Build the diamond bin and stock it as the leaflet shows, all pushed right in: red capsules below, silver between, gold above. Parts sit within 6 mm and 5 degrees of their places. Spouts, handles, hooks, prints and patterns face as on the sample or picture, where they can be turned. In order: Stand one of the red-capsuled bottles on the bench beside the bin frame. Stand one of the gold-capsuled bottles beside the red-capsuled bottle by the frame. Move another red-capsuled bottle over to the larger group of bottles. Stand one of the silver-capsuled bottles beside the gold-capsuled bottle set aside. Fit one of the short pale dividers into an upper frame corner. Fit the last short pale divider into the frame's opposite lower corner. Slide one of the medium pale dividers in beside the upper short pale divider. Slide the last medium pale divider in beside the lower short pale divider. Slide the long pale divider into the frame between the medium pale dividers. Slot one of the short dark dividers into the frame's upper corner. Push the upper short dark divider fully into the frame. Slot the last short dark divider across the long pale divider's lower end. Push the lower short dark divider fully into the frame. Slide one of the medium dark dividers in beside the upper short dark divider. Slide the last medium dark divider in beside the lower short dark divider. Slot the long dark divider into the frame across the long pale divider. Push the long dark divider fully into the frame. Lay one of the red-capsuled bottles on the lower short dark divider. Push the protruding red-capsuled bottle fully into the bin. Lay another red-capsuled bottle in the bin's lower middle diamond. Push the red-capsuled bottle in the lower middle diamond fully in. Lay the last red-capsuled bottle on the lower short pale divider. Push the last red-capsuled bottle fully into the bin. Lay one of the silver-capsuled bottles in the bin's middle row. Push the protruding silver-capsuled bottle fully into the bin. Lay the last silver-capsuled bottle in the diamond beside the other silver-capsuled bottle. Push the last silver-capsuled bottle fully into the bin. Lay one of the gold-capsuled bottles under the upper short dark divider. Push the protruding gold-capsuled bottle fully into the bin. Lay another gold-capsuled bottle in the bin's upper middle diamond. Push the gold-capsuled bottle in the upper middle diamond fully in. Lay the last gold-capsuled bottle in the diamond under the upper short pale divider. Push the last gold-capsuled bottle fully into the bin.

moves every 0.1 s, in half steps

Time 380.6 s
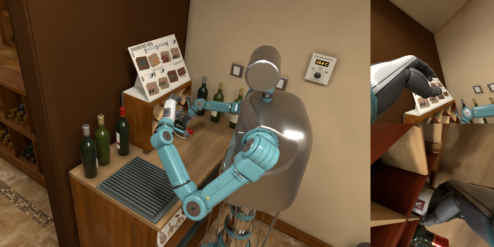C532 R500740620411528464518594527067t515508626i520592625m504587626e604691599 L505652521541527587527587460029t515475625i521431626m504431625e527703426

Rt500489500i500506501m501511500
Rt500483498i501513500m500521499
Rt500484497i501512498m500522498
Ri501509497m500510499
Ri500503499m500501500
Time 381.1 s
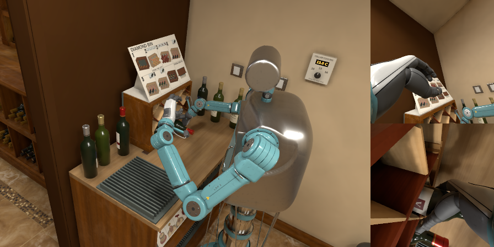C532 R500740620411528464518594528096t515490624i521607623m504608625e604691599 L505652521541527587527587460029t515475625i521431626m504431625e527703426

Ri500499501m500497501
hold
Ri500497501
hold
R501500501
hold
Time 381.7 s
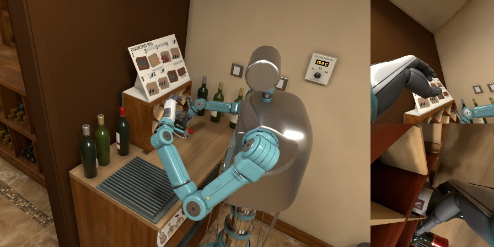C532 R501740620411528464519594528096t515489623i521604624m504605626e604691599 L505652521541527587527587460029t515475625i521431626m504431625e527703426

R503500503
R501502504
hold
R501500501
hold
